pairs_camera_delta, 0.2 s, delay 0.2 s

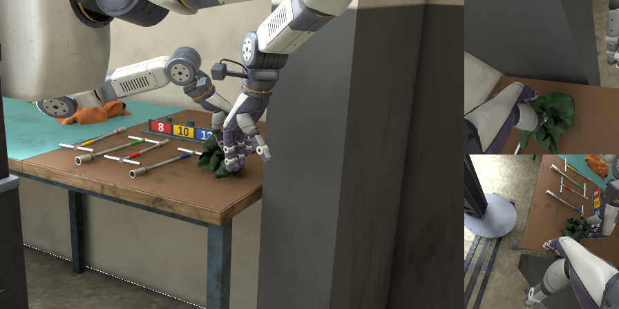R 33 14 1108, 22 97 -1, -57 14 81, 96, tips 15 -12 123, 21 106 124, 4 106 125, -13 107 122, -28 104 102. L -12 -15 1334, -4 96 29, -95 6 -31, 3, tips 17 -41 123, 21 -60 126, 4 -59 125, -13 -53 122, -28 -54 109. Camera 439, 3 -96 -29

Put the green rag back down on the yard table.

R: position x=+0 y=+0 z=+0 thumb thumb_x=+0 thumb_y=+0 thumb_z=+0 ring ring_x=+0 ring_y=+0 ring_z=+0 | L: position x=+0 y=+20 z=+6 rotation rx=+0.6 ry=-0.6 rz=-0.3 grip=-3 thumb thumb_x=+1 thumb_y=-18 thumb_z=-8 index index_x=-1 index_y=+16 index_z=-6 middle middle_x=+0 middle_y=+5 middle_z=-2 ring ring_x=+0 ring_y=+1 ring_z=+0
